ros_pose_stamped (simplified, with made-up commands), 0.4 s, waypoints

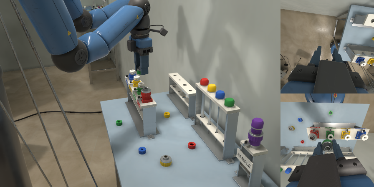R 414 40 232, 0 -1 -100, -20 98 -1, 35. L 506 411 225, 0 0 -100, -7 -100 0, 40. Base. Camera 191 -887 584, 20 88 -43, 97 -24 -4
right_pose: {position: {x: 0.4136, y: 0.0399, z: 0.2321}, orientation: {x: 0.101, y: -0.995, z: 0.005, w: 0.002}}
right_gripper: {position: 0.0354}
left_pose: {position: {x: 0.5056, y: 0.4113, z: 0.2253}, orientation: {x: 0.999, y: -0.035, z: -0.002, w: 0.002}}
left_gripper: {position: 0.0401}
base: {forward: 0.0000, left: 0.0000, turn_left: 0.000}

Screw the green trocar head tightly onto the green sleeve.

right_pose: {position: {x: 0.4123, y: 0.0546, z: 0.2124}, orientation: {x: 0.216, y: -0.976, z: 0.001, w: 0.003}}
right_gripper: {position: 0.0005}
left_pose: {position: {x: 0.5055, y: 0.4110, z: 0.2255}, orientation: {x: 0.999, y: -0.035, z: -0.002, w: 0.003}}
base: {forward: 0.0001, left: 0.0002, turn_left: 0.000}
